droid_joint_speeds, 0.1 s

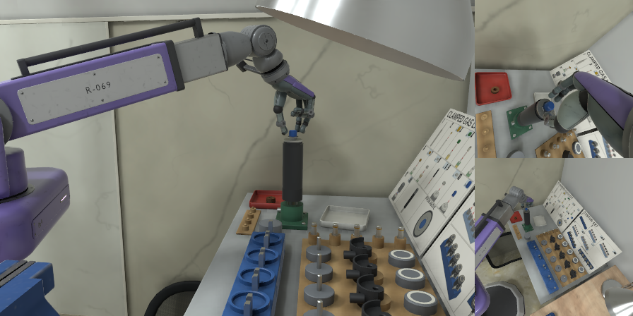R joints -22 103 84 2 -66 -3, 652 271 232, 0 0 -100, 90 43 0, 32, tips 14 24 122, 24 71 123, 6 71 123, -9 32 78, -18 32 70. Torso joints 610. Camera 409 -803 392, 10 97 -21, 99 -10 -1

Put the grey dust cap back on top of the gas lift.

[0.00, 0.09, 0.013, 0.00, -0.09, 0.00, 0.51, 0.000, -0.030, 0.000, 0.000, 0.030, 0.000, 0.000, 0.040, 0.000, 0.000, 0.000, 0.000, 0.000, 0.000, 0.000, 0.000]
